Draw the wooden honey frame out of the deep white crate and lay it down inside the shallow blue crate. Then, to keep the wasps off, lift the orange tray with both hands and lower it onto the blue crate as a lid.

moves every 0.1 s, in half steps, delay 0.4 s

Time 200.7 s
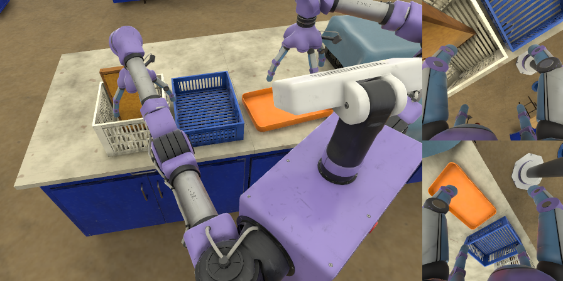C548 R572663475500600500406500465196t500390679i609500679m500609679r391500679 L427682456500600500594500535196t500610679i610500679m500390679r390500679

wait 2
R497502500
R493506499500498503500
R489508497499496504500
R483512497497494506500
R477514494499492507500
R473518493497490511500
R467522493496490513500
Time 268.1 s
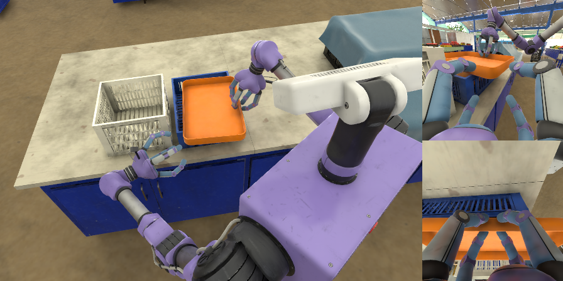C548 R522718494466594498439476424032t500475679i526500679m500527679r473500679 L452722434583494555534427441107t500563679i563500679m500437679r437500679

Rt500500499i494500500m500494500r505500500
Rt500499499i494500500m500494500r505500500
Ri499500499m500494499r506500499
Ri500500499m500494499r506500500
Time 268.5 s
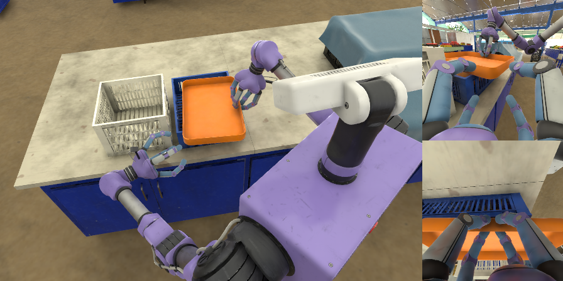C548 R522718494466594498439476425019t500481680i520500679m500520679r479500679 L452722434583494555534427441107t500563679i563500679m500437679r437500679

Rm501499499r505500500
Rt500508497i487500494m501488493r511500494
Rt500517490i472500483m500474482r524500482
Rt500522486i465501475m500466475r531500475
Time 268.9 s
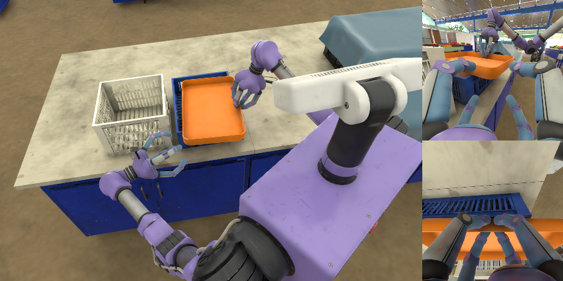C548 R522718494466594498439476424015t500480679i517500679m499514680r485500679 L452722434583494555534427441107t500563679i563500679m500437679r437500679

Rt500518488i469505478
Ri471507479m502468475r531499476
Rm502467475
Rt500518488i470508478m501466474r532499475
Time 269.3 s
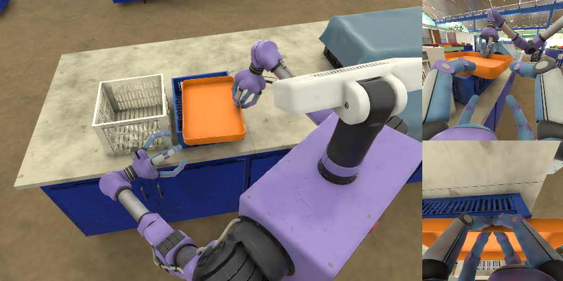C548 R522718494466594498439476424006t500486676i512495677m499511678r488501677 L452722434583494555534427441107t500563679i563500679m500437679r437500679

Ri469508477m501466473r533499474
Rt500519487i469509476m501465472
Ri468509476r534498473
Ri468510475m501464471r534498472
hold
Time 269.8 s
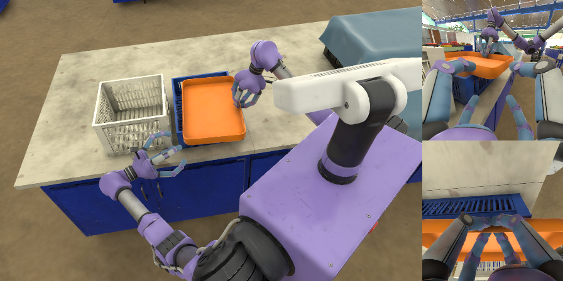C548 R522718494467594498439477425005t500487676i512496676m499511677r488501677 L452722434583494555534427441107t500563679i563500679m500437679r437500679

R499496499
Rt499519487i468511475
hold
Rt499519487i468512475m501463470
hold
R500498506
R499498513500498500500t499518488i468513475m501462469r535497472
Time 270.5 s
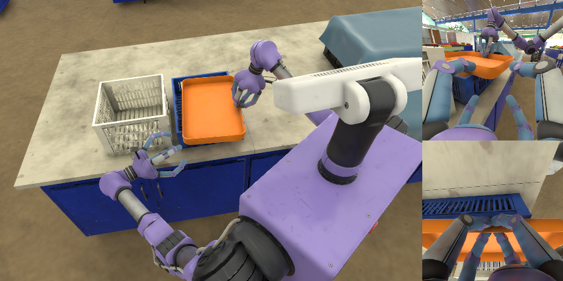C548 R522718494467594498439477425005t500487676i512496676m499511677r488501677 L452722434583494555534427441107t500563679i563500679m500437679r437500679

R496498524500498497500
R493496533500498497500
R494498540501498496500t499518488i468514475m502462468
R496498541501498496500t499518488i468515475
R496498541501496496500t499518488
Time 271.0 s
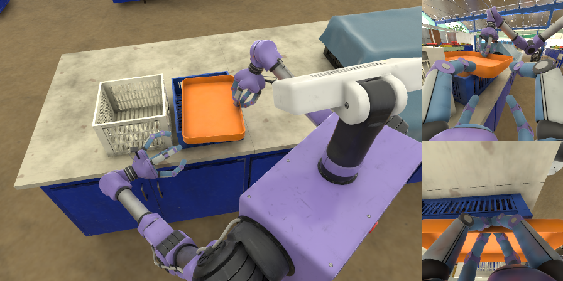C548 R522718496468595497439477424005t500487676i511496676m498511677r488501677 L452722434583494555534427441107t500563679i563500679m500437679r437500679

R494498542503496494500t499518488m501463469r535496471
R494498542503498494500t498517488i469516475m501463470
R494498542503498494500t498517488
R494498540503498494500t498517489m501463470r534496473
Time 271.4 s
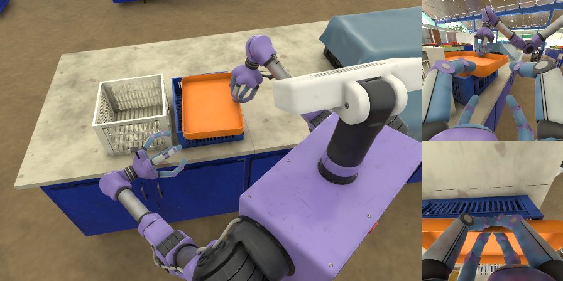C548 R521718504473596497440480423005t500487676i511496676m499511677r488500677 L452722434583494555534427441107t500563679i563500679m500437679r437500679

R493498538503498494500t498517489r533496474
R490498530501498496500t498517489i469516476r533496473
R484498518t498516489m501463469r533496474
R480498509501500499500t498516489i469517475
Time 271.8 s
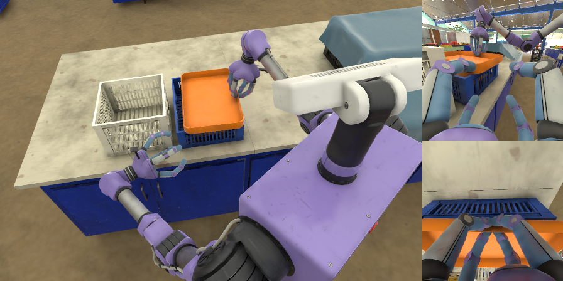C548 R520718513478597497441484421004t500487675i511497676m499511677r489500677 L452722434583494555534427441107t500563679i563500679m500437679r437500679

R477500503t498516489
R479498499t498516490m501463470
R484498499t498516489i469518475r532495474
Rt498516490
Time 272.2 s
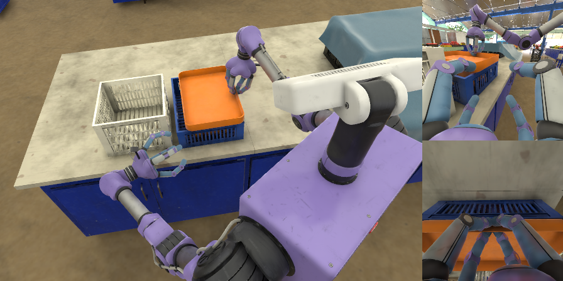C548 R517718518481598496442486420004t500487675i511497677m499510677r489500677 L452722434583494555534427440107t500563679i563500679m500437679r437500679

Rt498516490
Rt498516490
Rt498516489i469519475
Rt498515489
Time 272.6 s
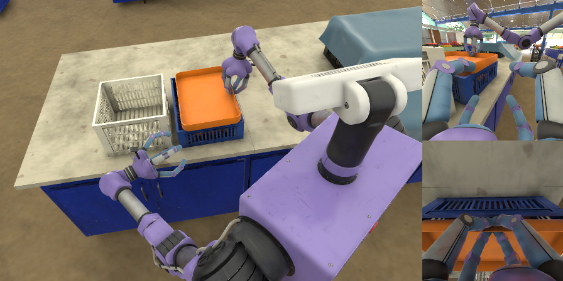C548 R514718518482598497442487420004t500487675i511497676m499510677r489500677 L452722434583494555534427440107t500563679i563500679m500437679r437500679

R499498499501502504500t498515490
R500498497503502506500t498515490m501463469
R500496497506500506500t498515490
R501494496507500507500t498515490
R501490496507502510500t498515490
R503490497507500510500t498515490i470519476
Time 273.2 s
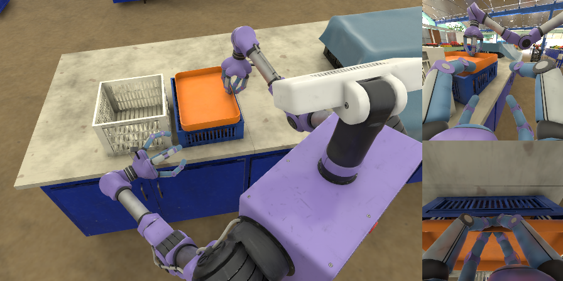C548 R514718518482598498442487420004t500487675i511497676m499510677r489500677 L452722434583494555534427441107t500563679i563500679m500437679r437500679

R501492499506500508500t497515490i470519476
R499494499t497515490r533495474
R500498500503500503500t497515490
Rt497515490
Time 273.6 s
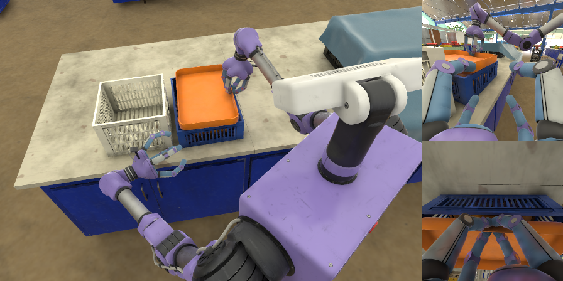C548 R514717517478597502442489419004t500487676i511497676m498511677r489500677 L452722434583494555534427441107t500563679i563500679m500437679r437500679

Rt497515490
Rt497515490
Rt497515490
R499496501t497515491
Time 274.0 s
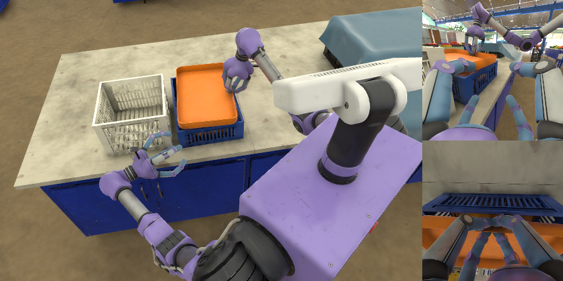C548 R514716517476597505442490419004t500487676i511497676m498511677r488500677 L452722434583494555534427441107t500563679i563500679m500437679r437500679

R497498503500498503500t497515491i471519477
R497498506500494503500t497515490m503462468
R497498508500492503500t497515490
R496498510500492503500t497515490
R496500507497492503500t497515490
R499502504496496504500t496515490
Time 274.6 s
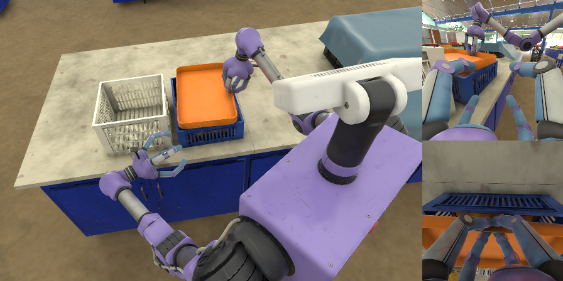C548 R513716518476597505443490418004t500487676i511497676m498511677r488500677 L452722434583494555534427441107t500563679i563500679m500437679r437500679

R500506503494498503500t496515490
R501508501493500501500t496515490
R500506500t496515490
Rt496515490
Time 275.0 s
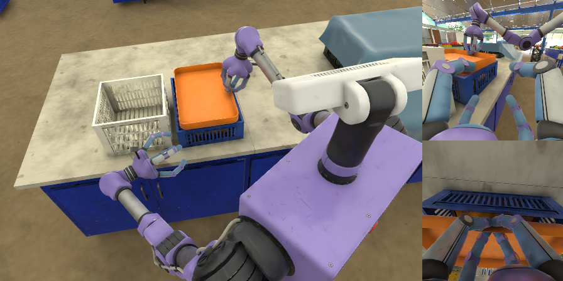C548 R513716520475597502448488415004t500487676i511497676m498511677r488500677 L452722434583494555534427441107t500563679i563500679m500437679r437500679

Rt496515490
Rt496515491
Rt496514490
Rt496514490
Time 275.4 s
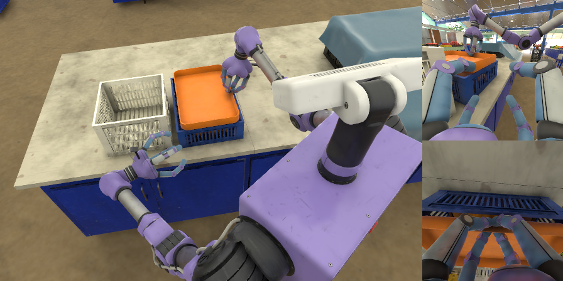C548 R513718520475597498448485416004t500487676i511497676m498511677r488500677 L452722434583494555534427441107t500563679i563500679m500437679r437500679

R500498500497500503500t496514491i471519478
R500500500499500501500t498509495i480509487m502475483r521497486
R499500501500500500500t500502499i497502498m500495497r504500498
Rt500499500i502500500m500502500r498500500
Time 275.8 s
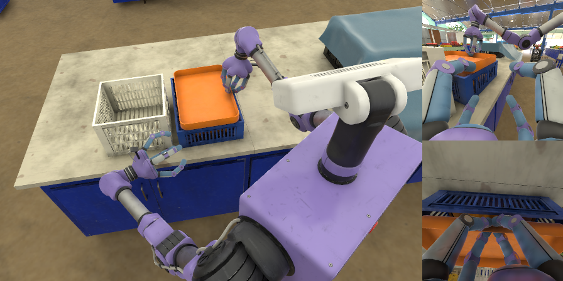C548 R513718520475597498448486416004t500487676i511497676m498511677r488500677 L452722434583494555534427441107t500563679i563500679m500437679r437500679

Rt500497500i504500500m500504500r497500500
R501500499t500494500i507501500m501509499r493500499
Rt500491501i508502501m502511500r493500500
Rt500492502i507502502m502509501r493500501
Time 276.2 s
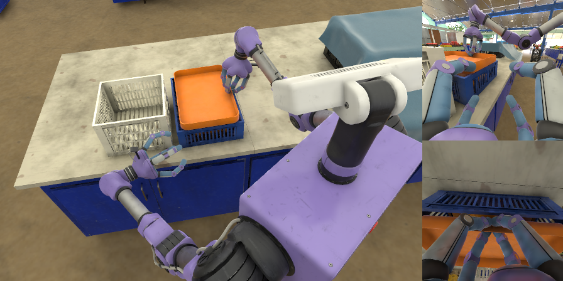C548 R512718520476597498448485416006t500486676i512497677m498512678r487500678 L452722434583494555534427441107t500563679i563500679m500437679r437500679

Rt500497502i505502502m501504502
R500498500m501501501
R500492500503500503500i502501501
R500482500503500506500t500497500i505500500m501503500r496500500
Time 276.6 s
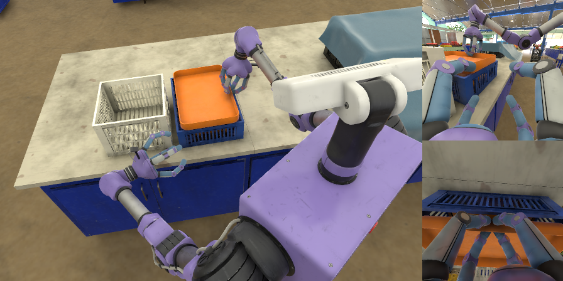C548 R513718520476597498448485416024t500478677i519498677m499521677r480500677 L452722434583494555534427441107t500563679i563500679m500437679r437500679

R501470499503500506500i504500500
R504460501503500506500t500491500i510500500m500510500r490500500
R513452501t500481501i520500501m500520501r480500501
R527448504500500503500t500477501i524500501m500524501r476500501
